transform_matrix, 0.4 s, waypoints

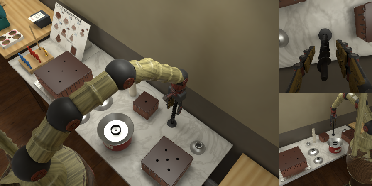R 766 -3 174, 1 0 -100, 0 100 0, 52. Base. Camera 145 -493 1356, 36 48 -80, 78 -62 -2
matrix: -1.000 -0.005 0.007 0.766 -0.005 1.000 -0.002 -0.003 -0.007 -0.002 -1.000 0.174; gripper: 0.052
base: 0.000 0.000 0.000

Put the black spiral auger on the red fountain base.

gripper: 0.017
